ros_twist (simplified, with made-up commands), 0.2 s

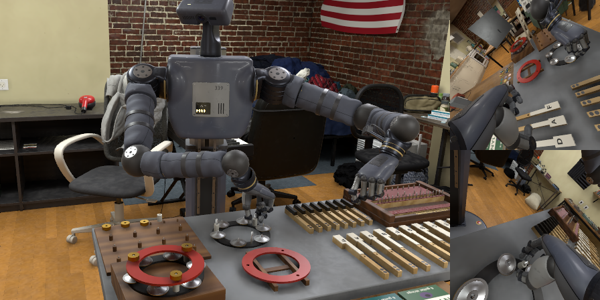R 412 117 25, 0 0 -100, -64 77 0, 22, tips 15 29 124, 24 66 126, 6 65 125, -10 40 63, -21 39 58. L 559 385 132, 0 0 -100, -50 87 0, 31, tips 16 -15 107, 16 -79 108, 6 -44 74, -9 -40 66, -21 -39 59. Base. Camera 1655 -98 584, -96 9 -27, 9 100 3

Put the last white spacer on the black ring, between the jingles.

right_twist: {linear: {x: -0.002, y: -0.004, z: 0.019}, angular: {x: 0.00, y: 0.00, z: 0.00}}
right_gripper: {position: 0.022}
right_thumb: {thumb_x: 0.000, thumb_y: 0.000, thumb_z: 0.000}
right_index: {index_x: 0.000, index_y: 0.000, index_z: 0.000}
right_middle: {middle_x: 0.000, middle_y: 0.000, middle_z: 0.000}
right_ring: {ring_x: 0.000, ring_y: -0.001, ring_z: 0.005}
right_little: {little_x: -0.002, little_y: 0.001, little_z: 0.007}
left_twist: {linear: {x: 0.000, y: 0.000, z: 0.000}, angular: {x: 0.00, y: 0.00, z: 0.00}}
left_gripper: {position: 0.031}
left_thumb: {thumb_x: 0.000, thumb_y: 0.000, thumb_z: 0.000}
left_index: {index_x: 0.000, index_y: 0.000, index_z: 0.000}
left_middle: {middle_x: 0.000, middle_y: 0.000, middle_z: 0.000}
left_ring: {ring_x: 0.000, ring_y: 0.000, ring_z: 0.000}
left_little: {little_x: 0.000, little_y: 0.000, little_z: 0.000}
cmd_vel: {linear: {x: 0.000, y: 0.000}, angular: {z: 0.00}}
